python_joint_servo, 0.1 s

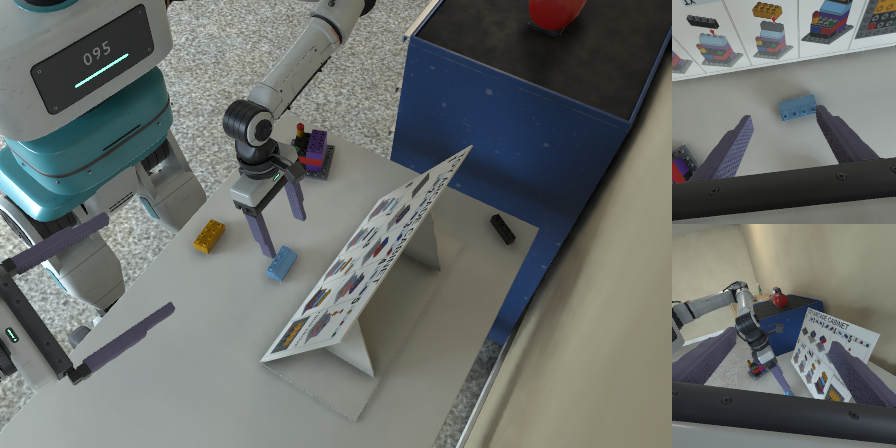R joints 32 49 -2 97 -49 81 -32, 456 -198 1127, 11 99 -7, 92 -13 -37, 128. L joints 96 30 -107 117 -105 77 98, 422 104 839, 22 4 -98, 14 -99 -1, 87. Torso joints 321. Base. Camera 900 -369 1824, -35 46 -82, 76 65 4
right.servo_j([0.563, 0.851, -0.036, 1.693, -0.848, 1.408, -0.558])
right.gripper.move(0.128)
left.servo_j([1.679, 0.532, -1.872, 2.044, -1.827, 1.338, 1.702])
left.gripper.move(0.087)
torso.move(0.321)
base.move(0.000, 0.000, 0.000)

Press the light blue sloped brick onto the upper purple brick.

right.servo_j([0.562, 0.850, -0.035, 1.694, -0.847, 1.408, -0.559])
left.servo_j([1.625, 0.441, -1.879, 1.915, -1.821, 1.321, 1.767])
